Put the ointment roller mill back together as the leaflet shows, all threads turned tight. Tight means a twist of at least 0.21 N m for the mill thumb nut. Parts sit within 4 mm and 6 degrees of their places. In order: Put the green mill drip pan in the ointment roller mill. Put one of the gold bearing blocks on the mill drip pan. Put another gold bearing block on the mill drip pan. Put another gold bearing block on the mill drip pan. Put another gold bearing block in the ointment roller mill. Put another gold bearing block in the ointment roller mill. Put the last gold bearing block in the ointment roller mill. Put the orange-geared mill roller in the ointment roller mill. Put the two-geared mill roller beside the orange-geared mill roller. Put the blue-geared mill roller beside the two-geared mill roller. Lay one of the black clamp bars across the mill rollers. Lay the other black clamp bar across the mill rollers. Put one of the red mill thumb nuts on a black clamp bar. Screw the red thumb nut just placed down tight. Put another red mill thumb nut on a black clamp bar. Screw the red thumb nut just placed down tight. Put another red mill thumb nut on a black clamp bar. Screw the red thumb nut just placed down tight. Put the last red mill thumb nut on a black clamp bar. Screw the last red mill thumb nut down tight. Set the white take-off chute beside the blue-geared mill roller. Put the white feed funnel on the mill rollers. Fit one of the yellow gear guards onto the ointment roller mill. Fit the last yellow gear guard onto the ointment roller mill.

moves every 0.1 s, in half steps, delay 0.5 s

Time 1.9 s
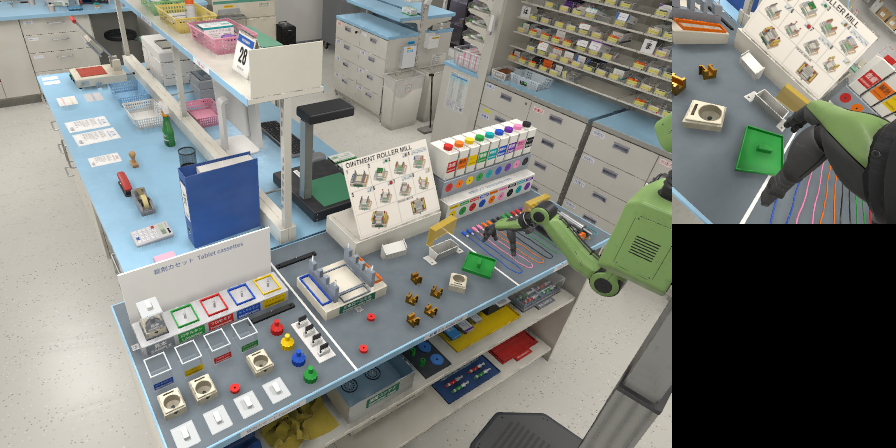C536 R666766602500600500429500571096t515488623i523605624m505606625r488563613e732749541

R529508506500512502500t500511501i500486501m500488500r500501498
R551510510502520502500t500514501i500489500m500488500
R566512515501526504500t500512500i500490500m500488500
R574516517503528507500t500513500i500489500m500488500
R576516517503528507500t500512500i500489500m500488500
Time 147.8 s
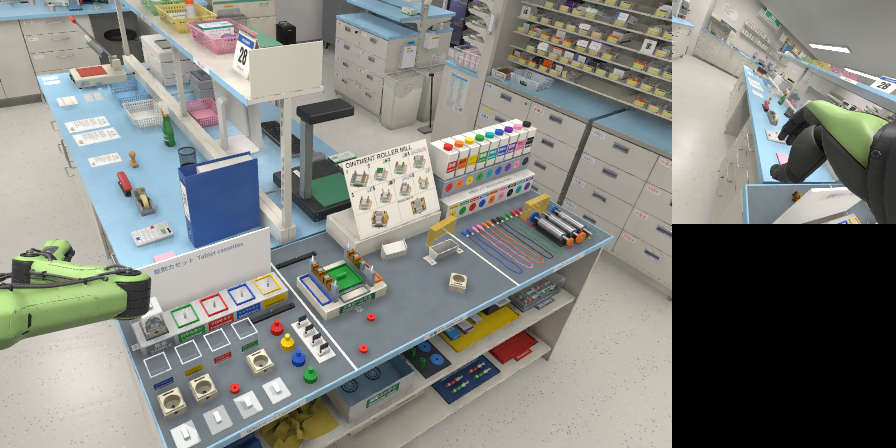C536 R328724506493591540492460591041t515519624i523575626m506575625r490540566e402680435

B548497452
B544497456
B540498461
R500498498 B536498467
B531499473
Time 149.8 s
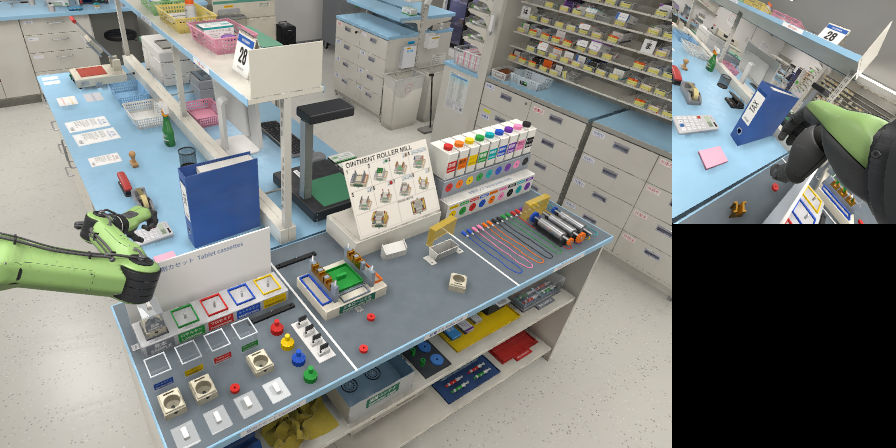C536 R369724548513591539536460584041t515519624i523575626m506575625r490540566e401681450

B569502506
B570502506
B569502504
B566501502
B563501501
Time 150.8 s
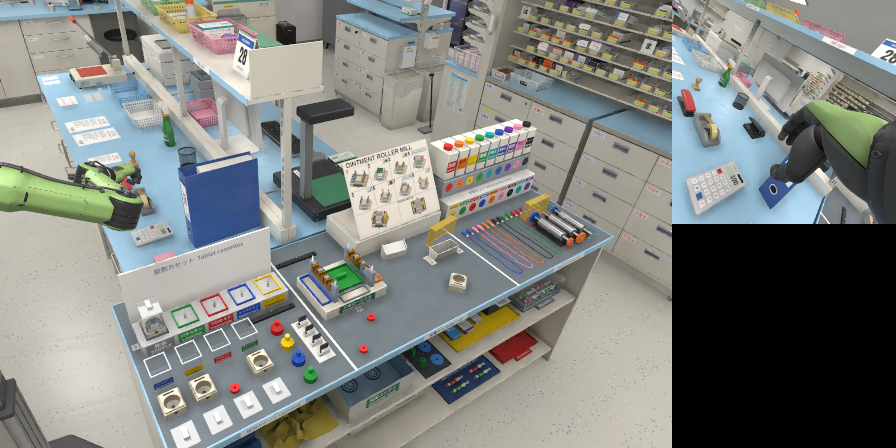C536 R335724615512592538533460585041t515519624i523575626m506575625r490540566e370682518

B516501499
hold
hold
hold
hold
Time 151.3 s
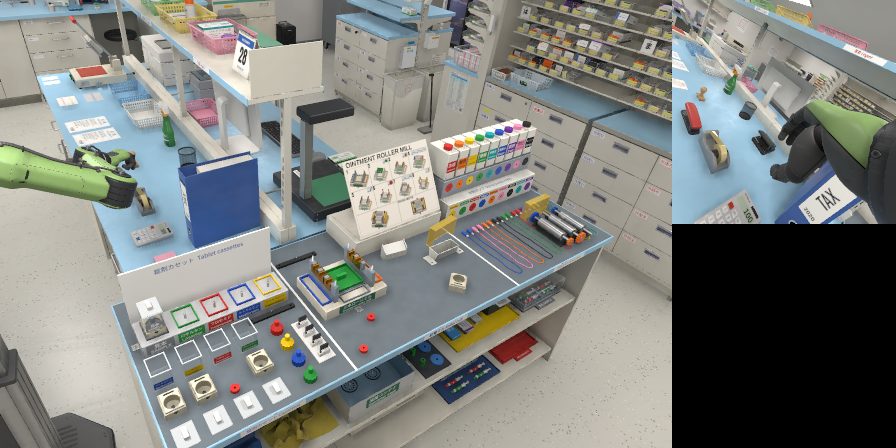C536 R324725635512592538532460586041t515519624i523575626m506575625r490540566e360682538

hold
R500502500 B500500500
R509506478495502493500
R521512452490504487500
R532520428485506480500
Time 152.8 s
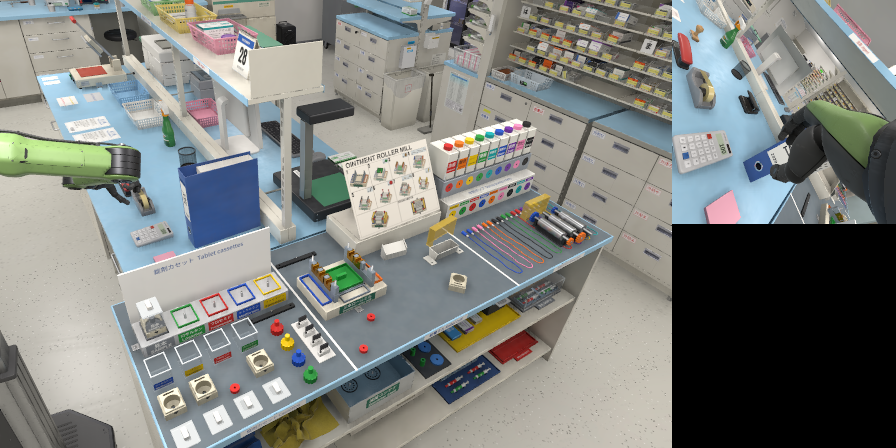C536 R338733604541590515529471591041t515519624i523575626m506575625r490540566e367663539

R541524409473508484500
R538522415476508485500
R535518426478506487500
R528514441482504491500
R520508459487502492500
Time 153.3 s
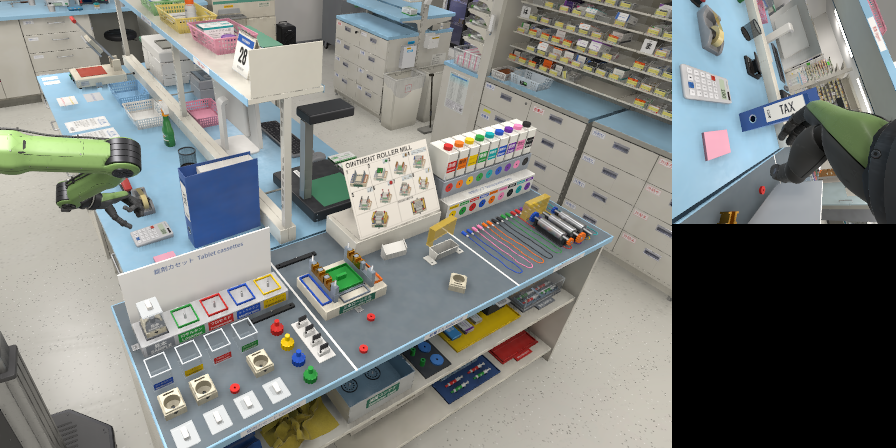C536 R349740576558581493531486594041t515519624i523575626m506575625r490540566e369657537

R509504478
hold
hold
hold
hold
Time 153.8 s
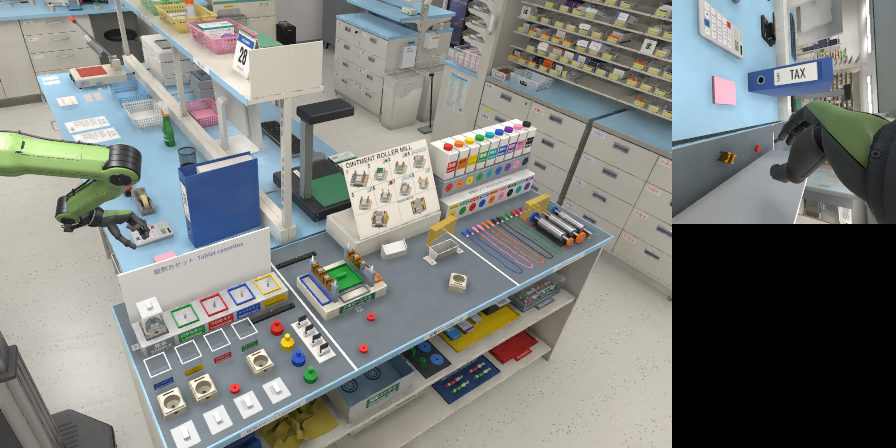C536 R357743558565573478534498594041t515519624i523575626m506575625r490540566e371658530

R483502509503504506500
R462504518506510513500
R440506533511514521500
R428506547514516524500
R421510554514520526500
R422516556512520526500
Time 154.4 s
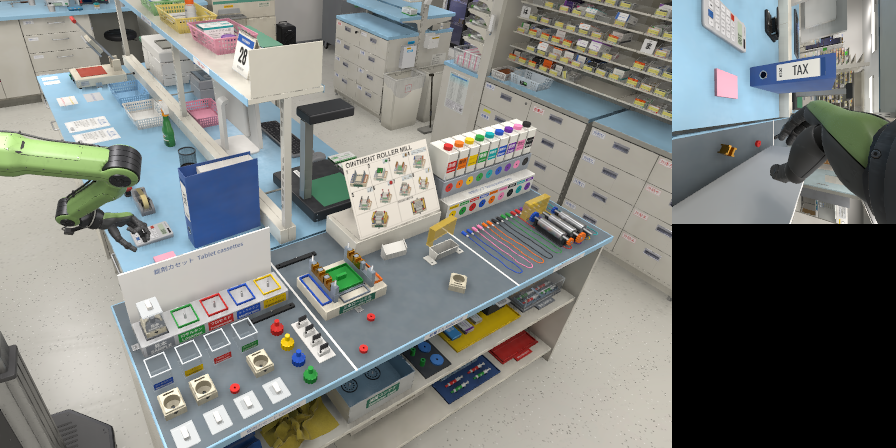C536 R358744557565572476534500594041t515519624i523575626m506575625r490540566e371659529

R424520556510520527500
R427520555510522527500
R427520555508522527500
R427518555508522525500
R426516558508522525500
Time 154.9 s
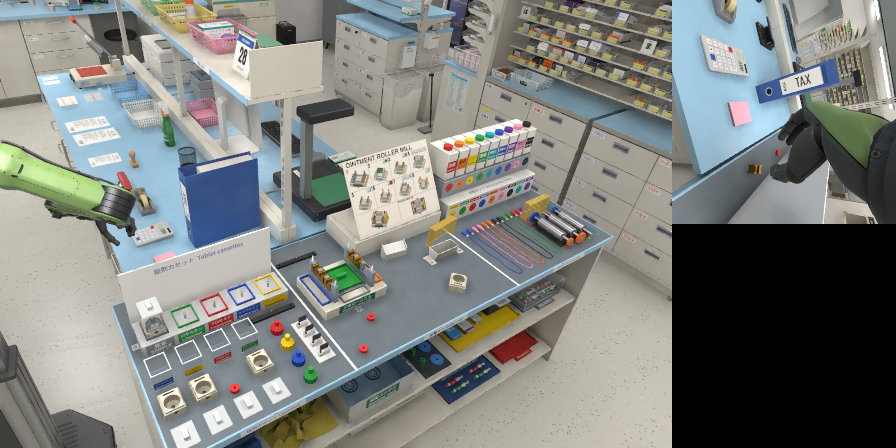C536 R338747569543587476550499587041t515519624i523575626m506575625r490540566e362687516

R426512560508524525500
R427506564508524525500
R431502563508524523500
R442498555507522519500
R456496543506518515500
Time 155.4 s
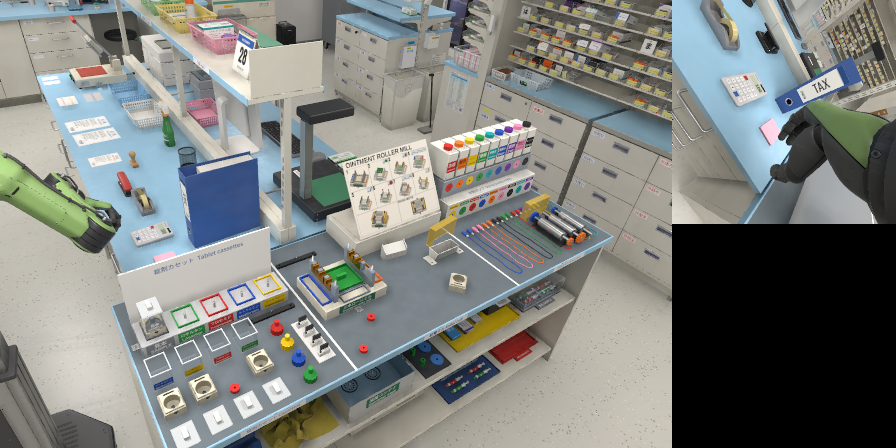C536 R319752582519595476565506576041t515519624i523575626m506575625r490540566e346706519

R475496524
R491500507503502504500
R500500500
R502500498
hold
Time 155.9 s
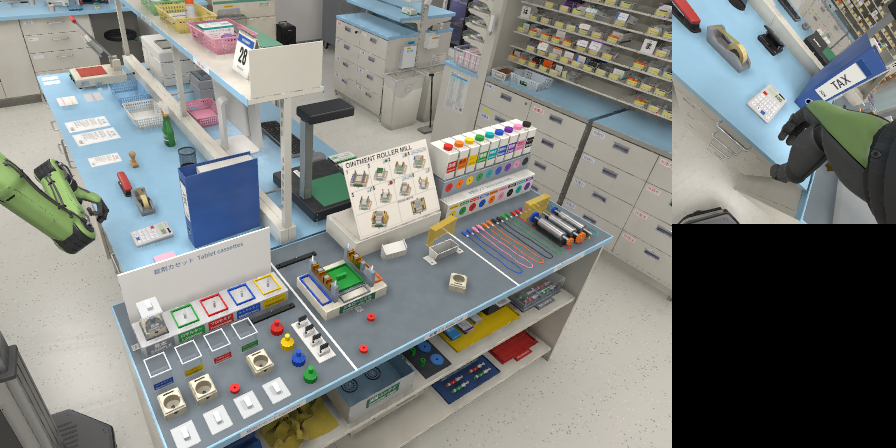C536 R299753599494598481578517561041t515519624i523575626m506575625r490540566e323718532

hold
B503500499
B513500496
B527500491
B541499485
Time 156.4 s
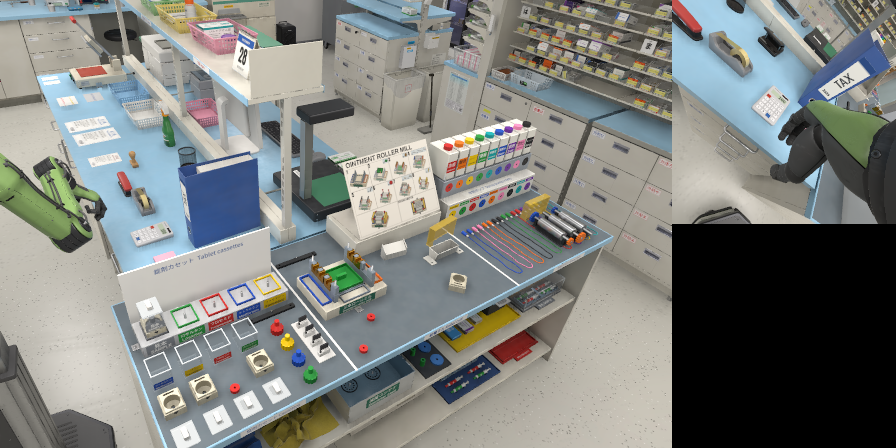C536 R298753600492598482578517560041t515519624i523575626m506575625r490540566e322718533

B551499481
B559499480
B562499480
B561499479
B556499480
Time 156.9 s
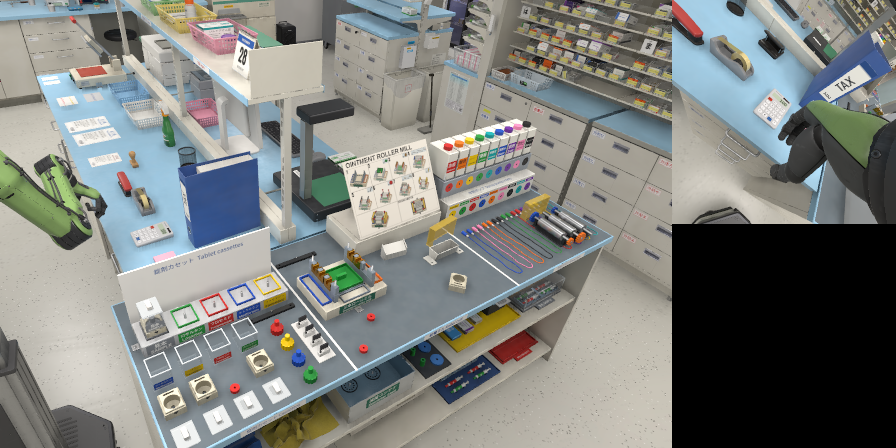C536 R297753605491598483579517559041t515519624i523575626m506575625r490540566e320718537

B548499483
B538499487
B525499493
B510500497
B501500495
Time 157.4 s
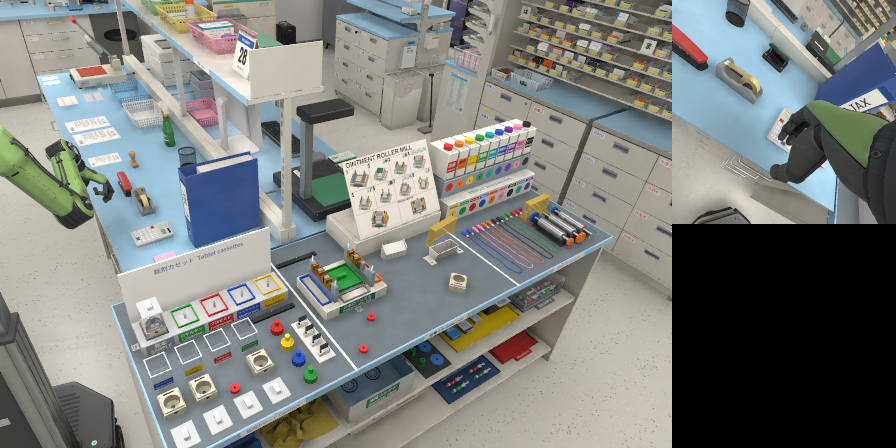C536 R294753635490598483583517552041t515519624i523575626m506575625r490540566e311718564

B500500486
B501500473
B503499461
B504499451
R502500499500502500500 B504499442
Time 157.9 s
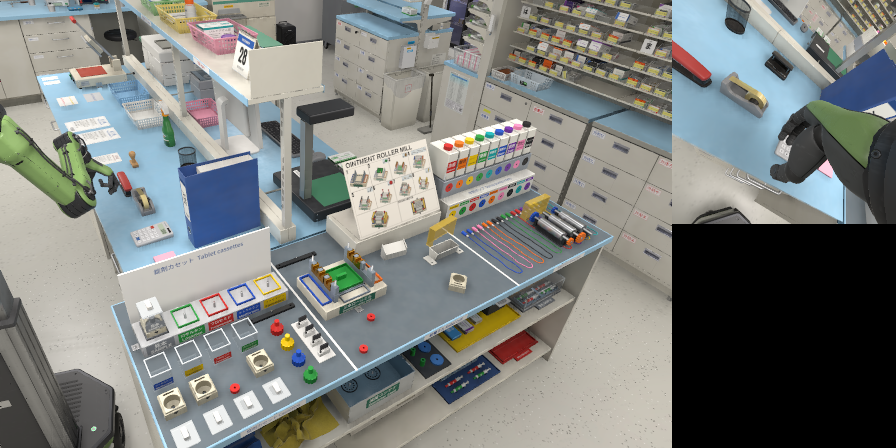C536 R294753644490598483585517549041t515519624i523575626m506575625r490540566e309718573

B504499434
B505499428
B505499424
B505499421
B505499421
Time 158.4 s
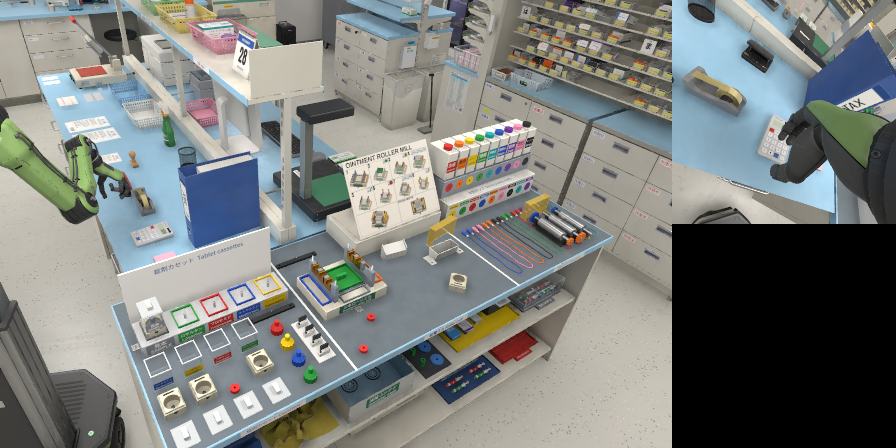C536 R308753637488598485591517538041t515519624i523575626m506575625r490540566e313718566

B505499421
B505499423
B505499428
R500500500 B504499434
B504499441
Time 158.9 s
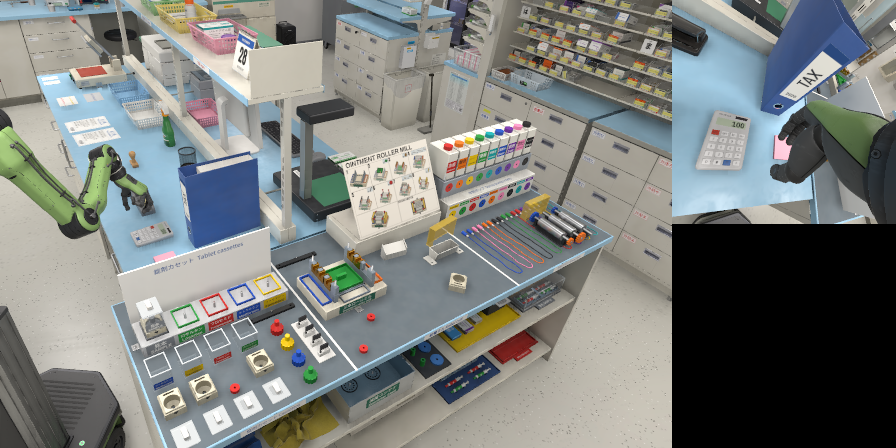C536 R336753616484598489598517511041t515519624i523575626m506575625r490540566e322718547

B503499449
B502499459
B501499469
B501499481
R499498502 B501499492
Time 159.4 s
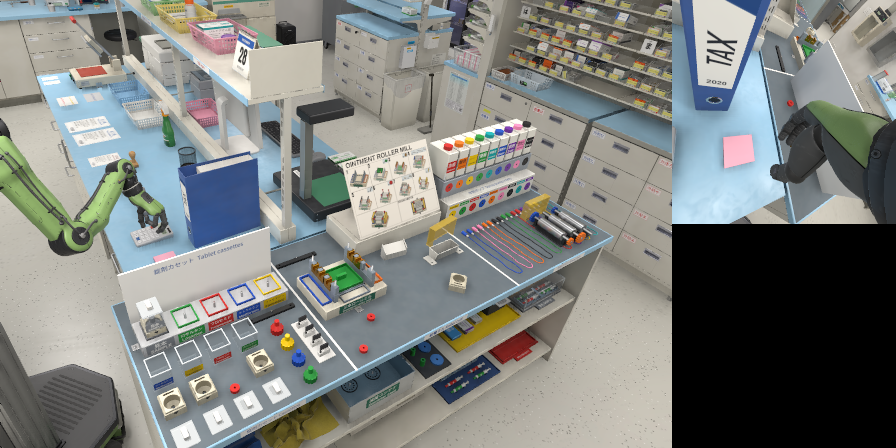C536 R358753587482598494597517483041t515519624i523575626m506575625r490540566e325718523

R500500504500498500500
hold
R500500500
hold
hold
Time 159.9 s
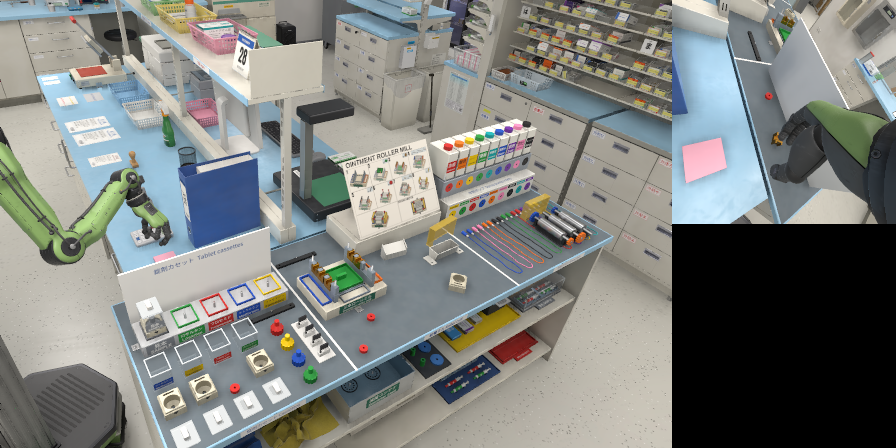C536 R364753575481598496595517473041t515519624i523575626m506575625r490540566e324718516

hold
hold
R500514488496508503500 B500500500
R501532473491516504500
R503546461488524505500
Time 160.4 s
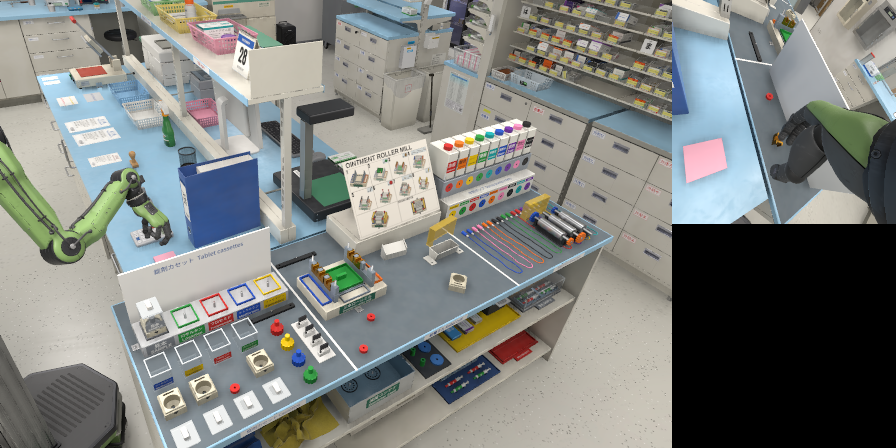C536 R364753576481598496595517474041t515519624i523575626m506575625r490540566e324718516

R505554457488528505500
R505556457486532504500
R506554460486534504500
R507548465487534502500
R507542470487534502500
R507538474488534500500
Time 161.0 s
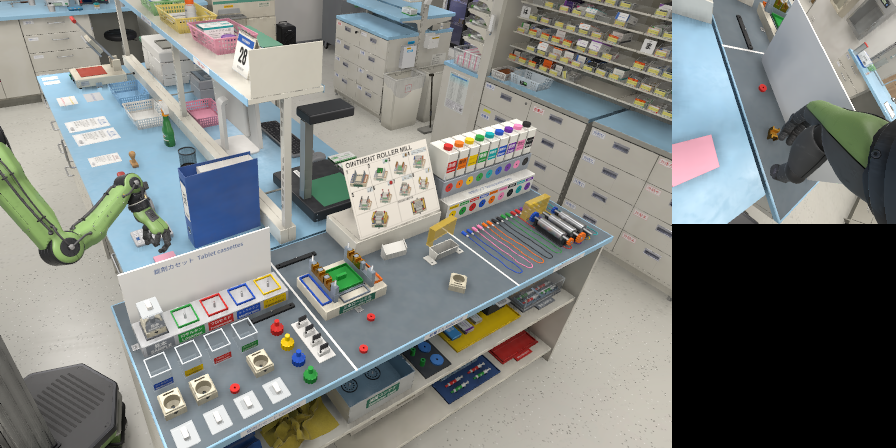C536 R364760570477597492590518461041t515519624i523575626m506575625r490540566e323718515

R507536479488534500500
R507534483489534499500
R507530488489534499500
R506528489488532498500
R504524493488532498500
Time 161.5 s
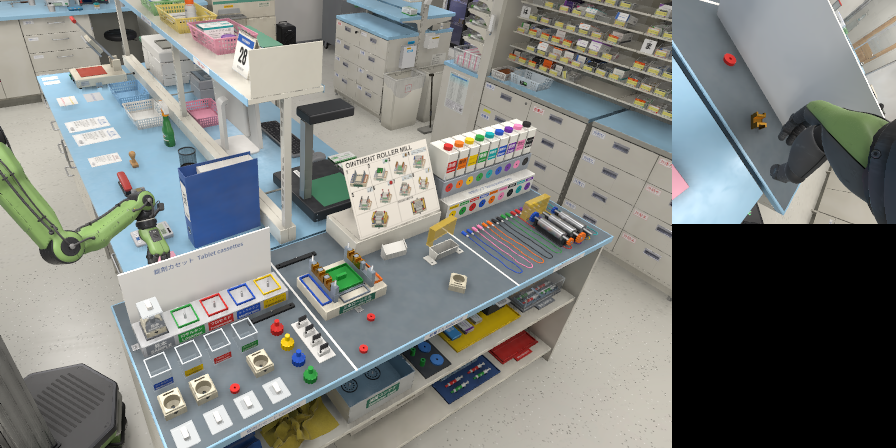C536 R365774560471595489573514433041t515519624i523575626m506575625r490540566e323719519

R501522494487532500500
R500518496485534499500
R500514496485532499500
R503510495485530499500
R506506494485528499500
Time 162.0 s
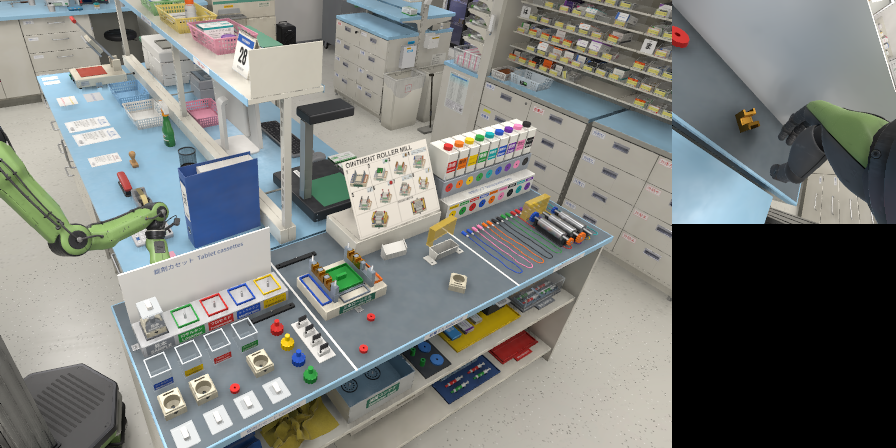C536 R367782557468594488549506413041t515519624i523575626m506575625r490540566e325718529

R506500494488526498500
R506496497489520499500
R506494497492514498500
R506496497
hold
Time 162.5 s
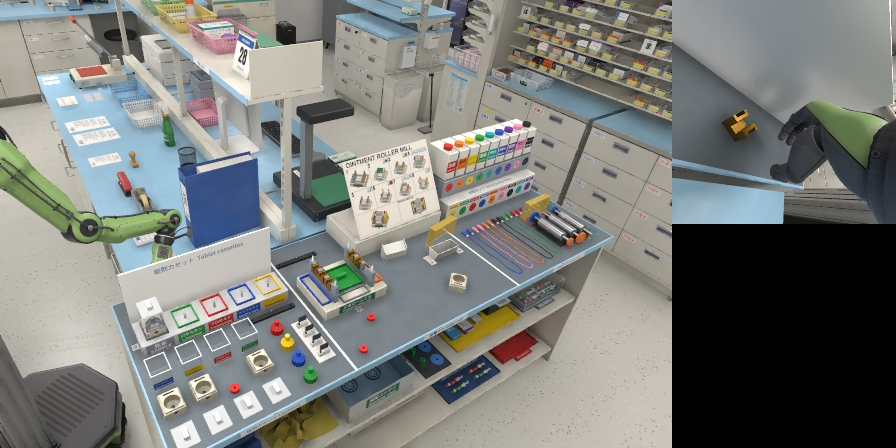C536 R367786555466593486524494403041t515519624i523575626m506575625r490540566e329715539

hold
R499498502500500500500
hold
R499500502
R502500501
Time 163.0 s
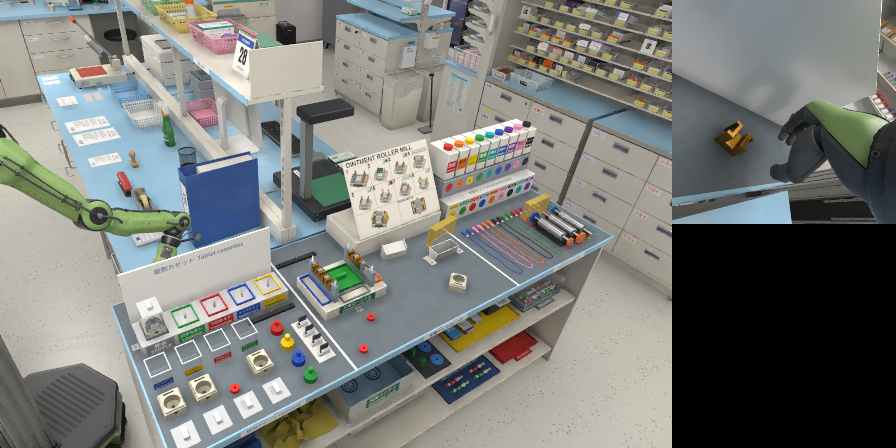C536 R369786554464592483507485401041t515519624i523575626m506575625r490540566e333711546

R512500502503500495500
R529500505505502487500
R544502508509504480500
R553506511512506474500
R554514514513506475500
R549522515515504481500
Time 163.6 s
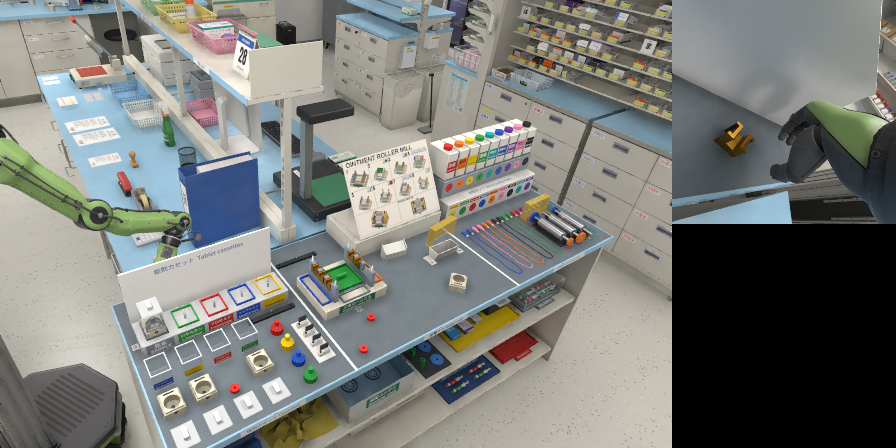C536 R370786554466593484507486401041t515519624i523575626m506575625r490540566e334710547

R527530510512502491500
R506536501508502498500
R496532498506502501500
R496522498504502500500
R498512499503500499500
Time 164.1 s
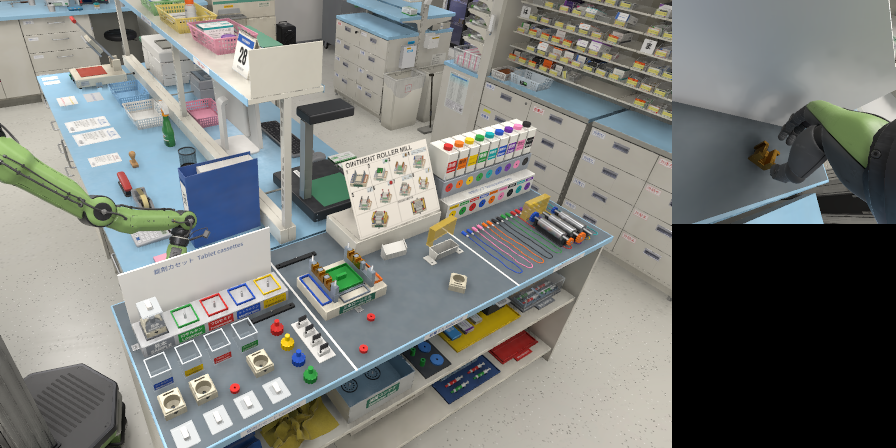C536 R383789558484599496501496400041t515519624i523575626m506575625r490540566e338706549

hold
hold
Rt500505500i501496500m500496500
Rt500512500i501488500m500488500
Rt500512500i500488500m500488500
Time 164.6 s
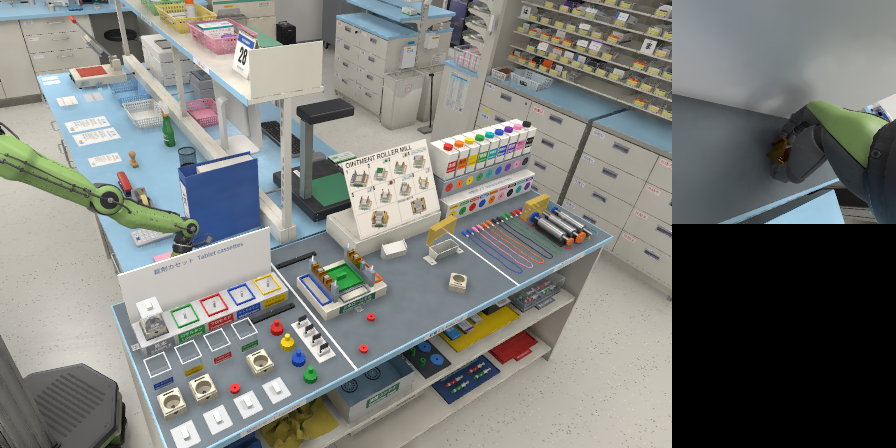C536 R384796558485599502499502400041t515519624i523575626m506575625r490540566e340702555

Rt500511500i500487500m500488500
Rt500498500i500493500m500499500
Rt501506498i499496498m500497498r500500499
Rt502515495i499494497m499494496r500500497
Rt503523493i498493497m499491496
